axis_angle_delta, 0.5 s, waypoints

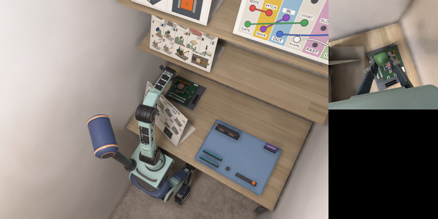R 575 182 195, 25 30 -92, 97 -10 23, 32. Base. Camera -117 -563 1800, 26 37 -89, 52 -83 -19

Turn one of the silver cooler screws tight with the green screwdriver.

position: 0.1 0.1 -0.4; rotation: -0.97 0.14 -0.21 10.5; gripper: 2.4
